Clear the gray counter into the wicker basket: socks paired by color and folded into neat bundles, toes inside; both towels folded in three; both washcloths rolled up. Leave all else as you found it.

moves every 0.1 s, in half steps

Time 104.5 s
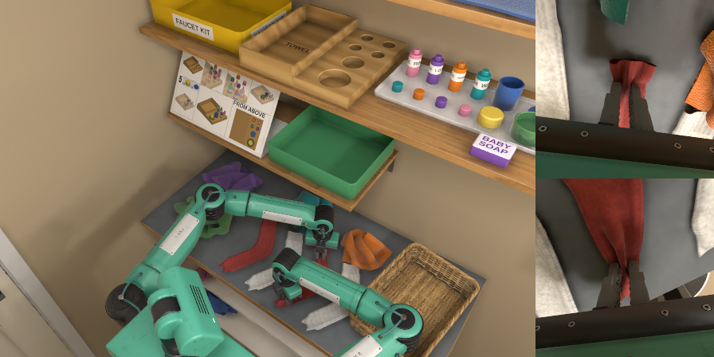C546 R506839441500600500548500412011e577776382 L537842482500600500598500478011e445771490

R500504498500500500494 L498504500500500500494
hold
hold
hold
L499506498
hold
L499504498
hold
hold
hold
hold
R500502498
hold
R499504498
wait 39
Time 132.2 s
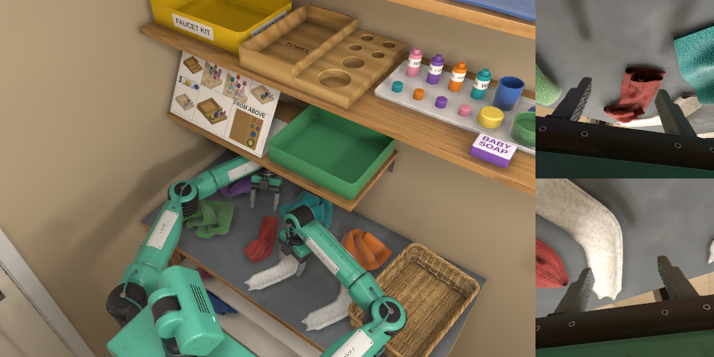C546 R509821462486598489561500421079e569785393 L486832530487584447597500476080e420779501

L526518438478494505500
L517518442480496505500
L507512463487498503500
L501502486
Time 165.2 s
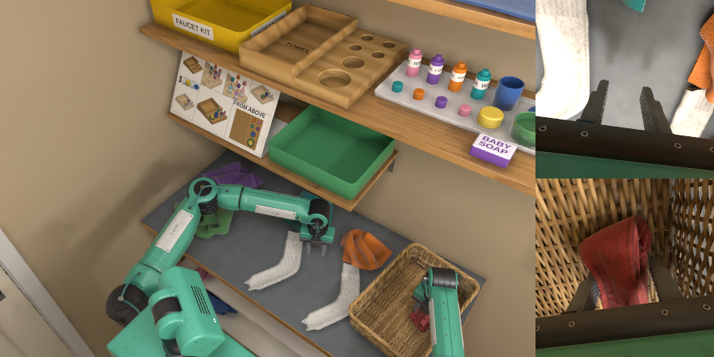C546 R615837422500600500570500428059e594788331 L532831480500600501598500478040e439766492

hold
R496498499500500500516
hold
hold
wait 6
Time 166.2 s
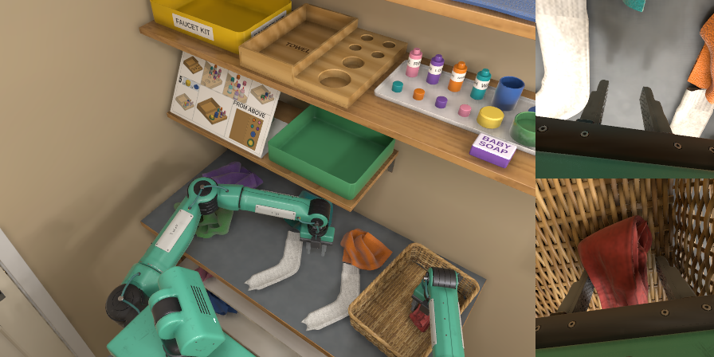C546 R615837422500600500570500428075e594788331 L532831480500600501598500478040e439766492

R498474500e500484506 L498498500
R498450501 L500498498
R496434501 L503498495
R491430502500500500495 L508498492
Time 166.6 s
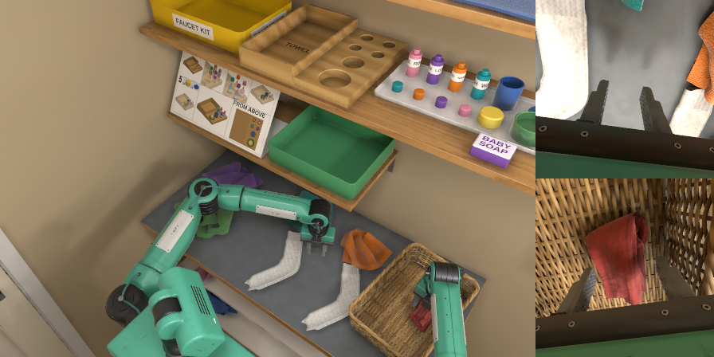C546 R615829422500600500570500428075e594784332 L533831480500600501598500478040e440766491

R482428500500502500500 L516500485498500500500
R468432498498504500493 L525500482
R440440491498506500500 L535500476
R415448485500508500495 L541500469
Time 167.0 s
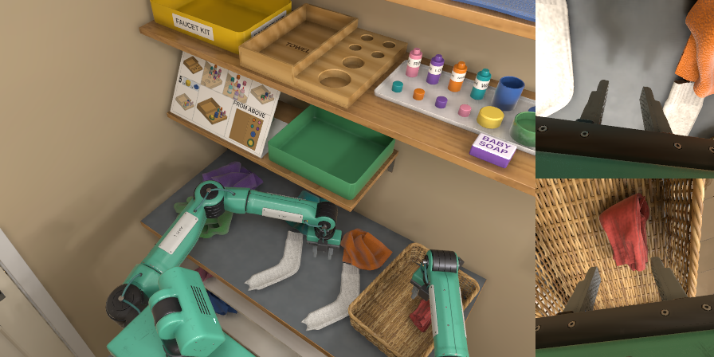C546 R610816422500600500568500427063e594779331 L537832477500600500598500478040e446767488

R408464481500508500500 L539502468
R407482485500506500497 L533502473
R405494493500506500500 L530502479
R402498496500508500497 L527500482
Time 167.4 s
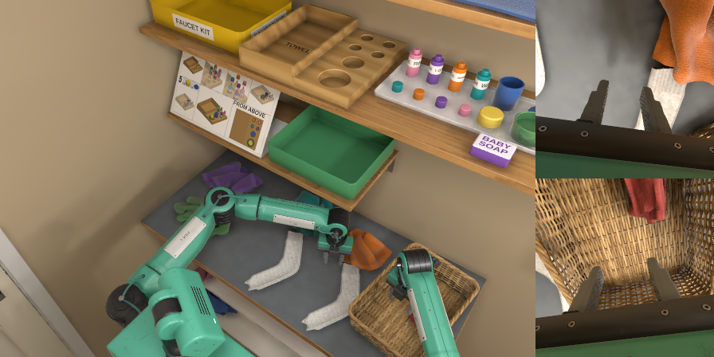C546 R588810419501600500564499423056e594778328 L547833470500600500598500478040e454768483

R400502498500508502500 L523500481
R399504499500508502497e500494516 L521500483
R399506501500508502500 L520500484
R401506502500506500497 L518500486
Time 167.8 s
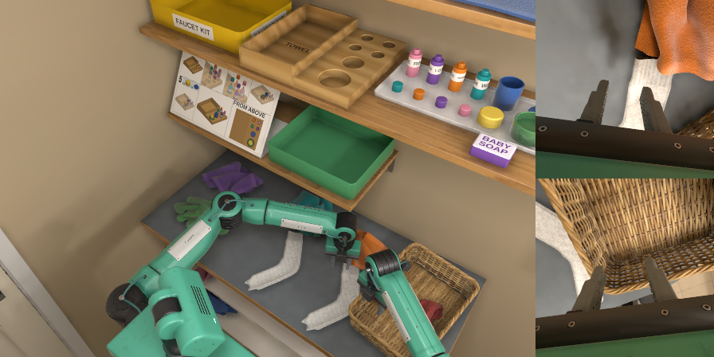C546 R567811418501600500559499419050e593776332 L553833466500600500598500478040e460769479

R404508505500506500500 L518500486
R412508505500508502500 L516500487
R418512506500508502500 L513500489
R426518506500506500496 L511502490
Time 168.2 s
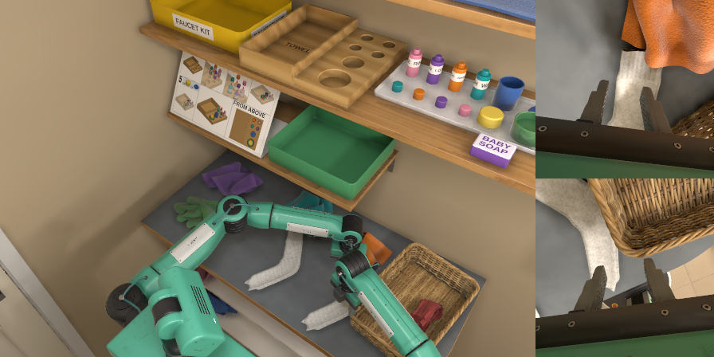C546 R548814419501600500554499416047e593777341 L557834464500600500598500478040e464770475

R434536508500506500500 L511504490
R440556508501506502500 L508508492
R449566508501506502500e494530532 L507508496
R455570505500506500497e495528530 L505508495
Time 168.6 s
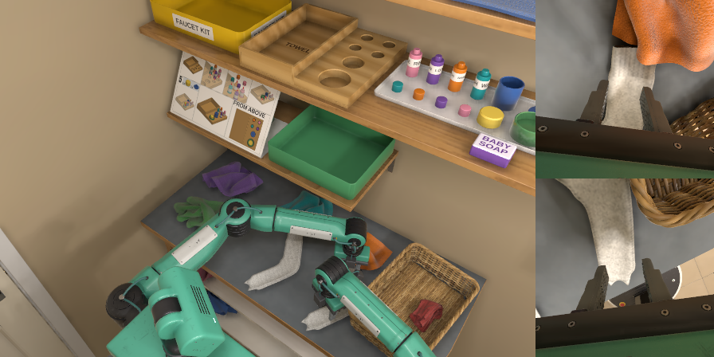C546 R535825421500600500550500413043e591781349 L559835462500600500598500478040e466771473

R466560506500504500500 L501506494
R474548504500502500500 L499504498
R485526502
L498498500
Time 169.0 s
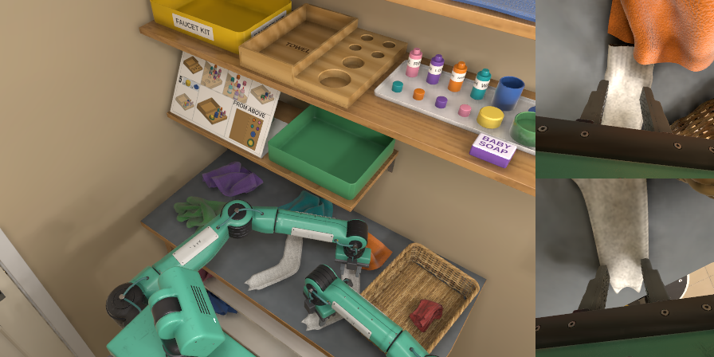C546 R530836422500600500548499412040e590786353 L560837462500600500598500478040e467772472

hold
hold
R498502500 L498504500
R498506500 L498510500
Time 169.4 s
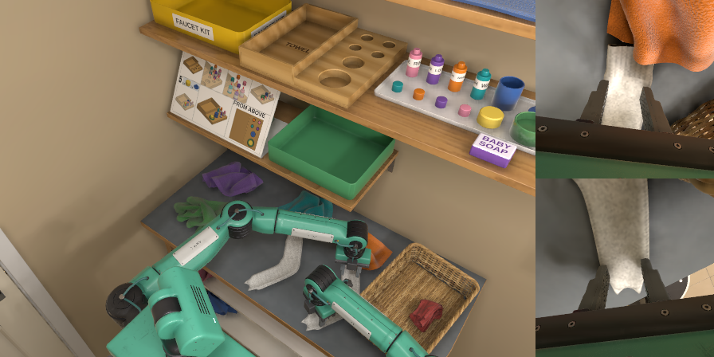C546 R530836422500600500548500412040e590786353 L560838461500600500598500478040e467773472

R498508500 L496512499
R498508500 L496512499
R498508500 L498512500
R498508500 L498512500
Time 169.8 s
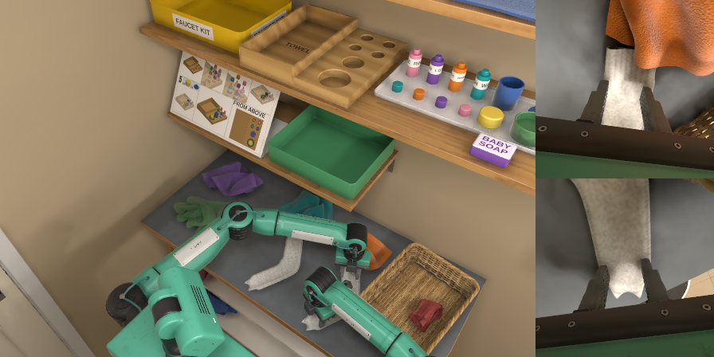C546 R530838422500600500548500412040e590787353 L560840461500600500598500478040e467774472

hold
hold
hold
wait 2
R498500500 L498502500
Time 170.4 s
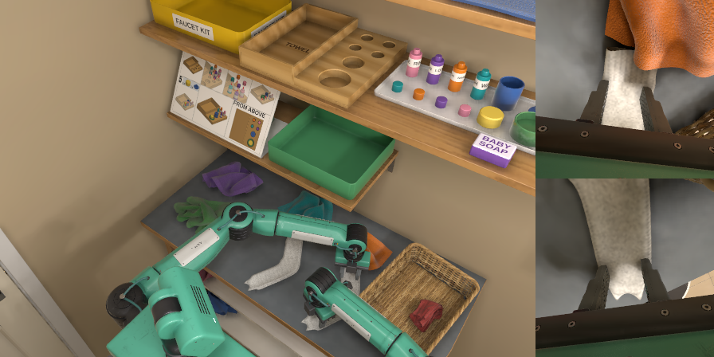C546 R530839422500600500548500412040e590788353 L560841461500600500598500478040e467775472

R498502500
R498504500 L496504499
R496504499 L496504501
hold
R498504500 L498504500
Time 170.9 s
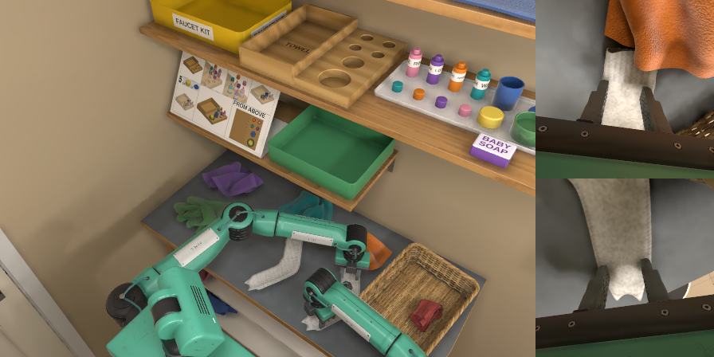C546 R530839422501600500548500412040e590788353 L560842461500600500598500478040e467775472

hold
R498504500500502500490 L496504499500500500490
R498502500500502500490 L496504499500500500490
R498502500500500500490 L498504501500500500490
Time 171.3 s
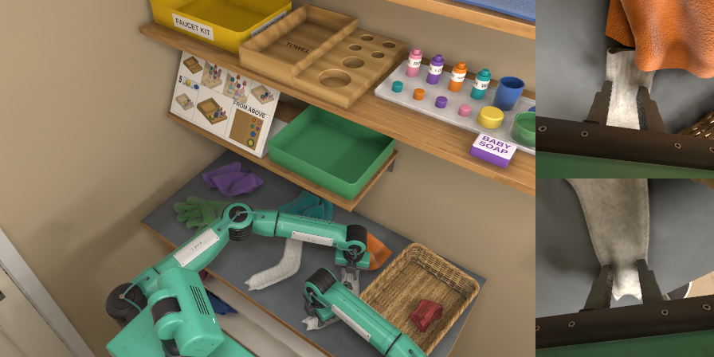C546 R530839422500600500547500412028e590788352 L560842461500600500598500478031e467775472

R498504500500498500490 L498504500500500500490
hold
L498504500500500500497
R498502500
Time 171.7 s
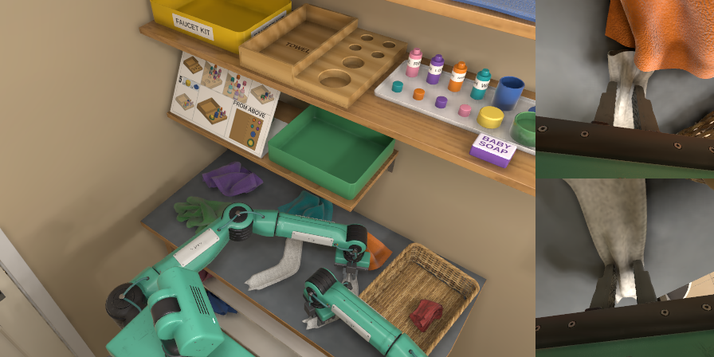C546 R530839422500600500548500412021e590788352 L560842461500600500598500478020e468775472

R498502500498500500497 L498502500
R498502500498500500496
L498504500
R499504498500500500491 L498504500500500500490
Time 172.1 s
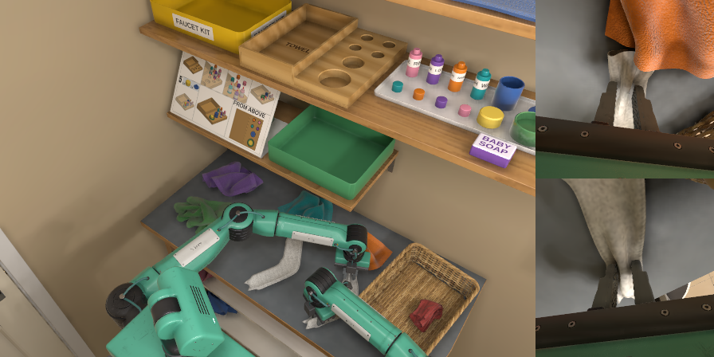C546 R530839422500600500548500412010e590788353 L560842461500600500598500478011e468775472

R499504498500500500491 L498504500500500500490
R498502500500500500495 L498504500500500500495
L498504500500500500495
hold
R498504500
hold
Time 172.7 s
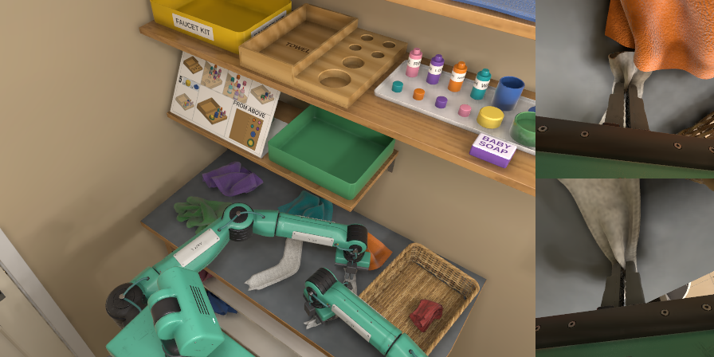C546 R530839422500600500548500412004e590788352 L560842461500600500598501478004e468775472

R498502500500500500490 L498502500
L498504500
R498504500
hold
hold
hold
R498502500
hold
hold
R496504499
hold
hold
R498502500
L498502500
R498504500
L498504500
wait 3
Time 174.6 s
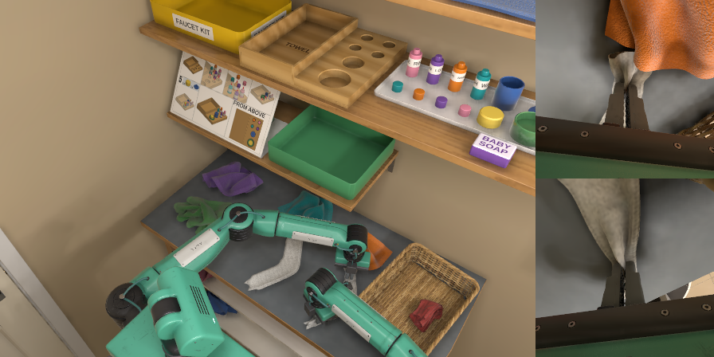C546 R530839422500600500548500412003e590788352 L560842461500600500598501478004e468775472

R498502500
hold
hold
R496504499
hold
hold
hold
R498502500
hold
R498504500
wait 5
R498502500
hold
hold
R496504499
hold
hold
hold
hold
R498502500
hold
hold
R492498492 L492500492
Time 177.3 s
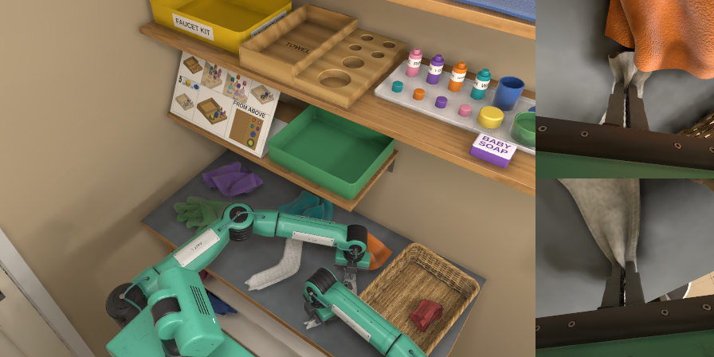C546 R530839422500600500548500412003e590788352 L560842461500600500598501478004e468775472

R484492484 L484494484
R478486482 L478486480
R475478484 L474478481
R474472489 L472472489
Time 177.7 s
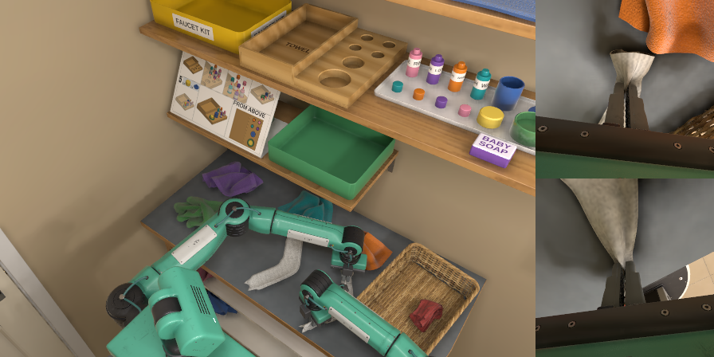C546 R526837419500600500548500412003e590787353 L556840458500600501598500478004e465773475

R470468497 L470466497
R466466506 L464462503
R460464513 L458464510
R458468518 L457466516
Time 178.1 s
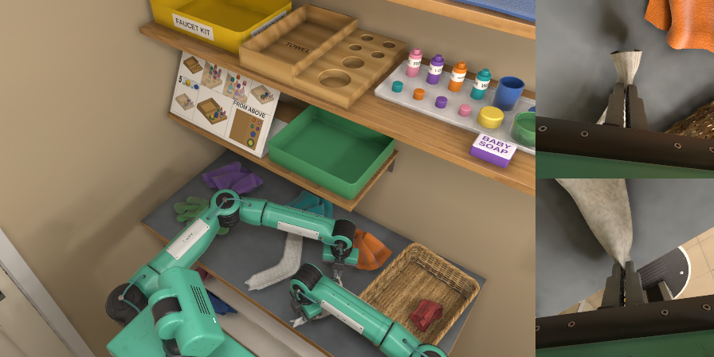C546 R518829420500600500548500412003e588784359 L548831459500600500598500478004e458768480

R459472523 L458472520
R461480523 L461480523
R461486525 L463484526
R460490529 L460488529
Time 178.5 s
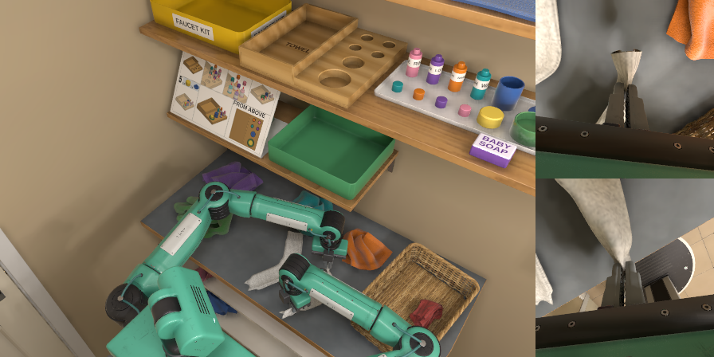C546 R510825426500600500548500412003e584781370 L540827464500600500598500478004e450765485

R459490531 L459490531
R459492531 L459492531
R459492531e469488548 L459492533
R459494533 L459492533
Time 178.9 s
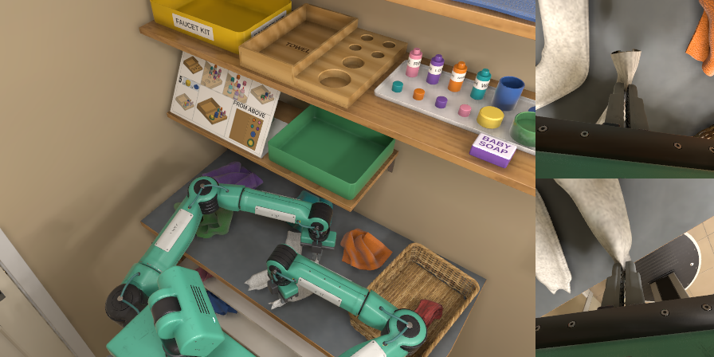C546 R501823433500600500548500412003e578779381 L531826472500600500598500478004e441764491

R459496533 L459494531
R461498532 L461496532
R463498532 L461498532e459498516
R465502534 L464502536e461500515
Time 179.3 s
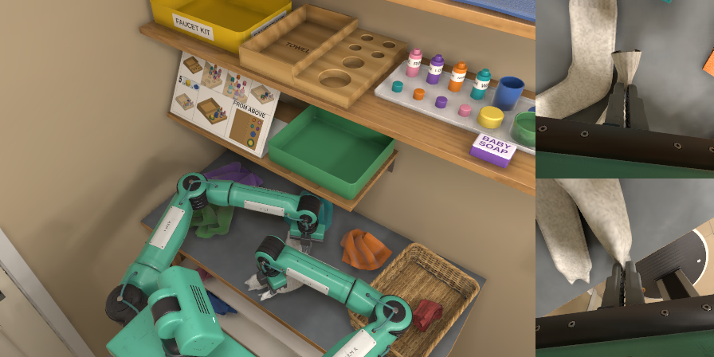C546 R493823440500600500548500412003e571778390 L522825479500600500598500478004e432763495

R466506537 L467506539e466506514
R471510540 L471512542500500500500
R475514541 L475514541
R478518540 L478516540
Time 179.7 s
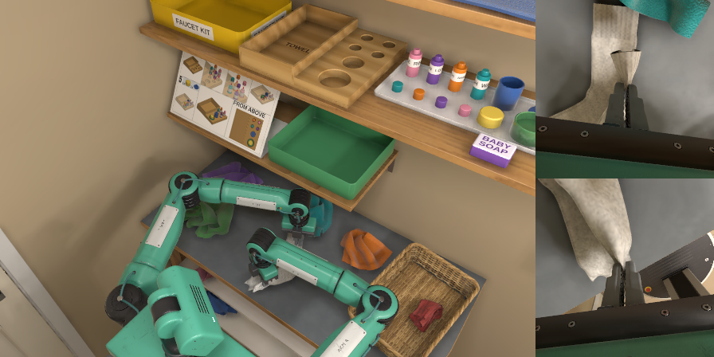C546 R486826450500600499548499412003e564779398 L516828489500600500598500478004e424765498

R479520536 L481520536
R482524531 L484524531
R485526527 L487528526
R488530522 L488530522
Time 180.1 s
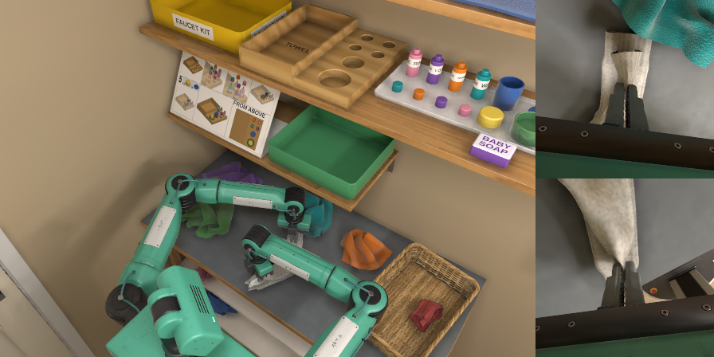C546 R483831456500600500548500412003e559782403 L513833495500600500598500478004e420768499

R492530515 L492530516
R494528509 L496528509
R494522507 L497522505
L497512503
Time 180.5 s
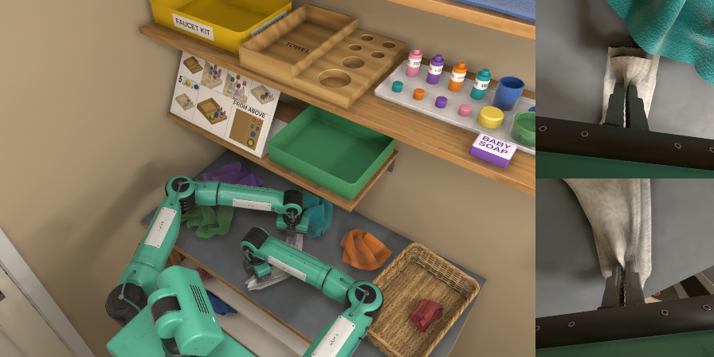C546 R481838459500600500548500412003e557785405 L512840498500600500598500478004e419772500

R500502500
hold
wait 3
R501500496 L501498496
R503500495
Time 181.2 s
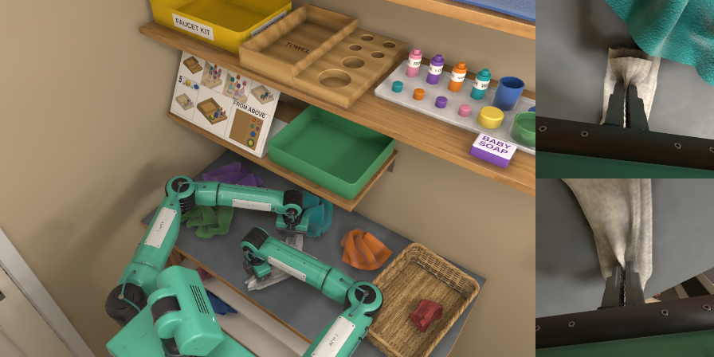C546 R481838459500600500548500412003e557786405 L512840498500600500598500478004e419772500

L501498496
hold
hold
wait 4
R500500498500500500519 L500500498500500500518
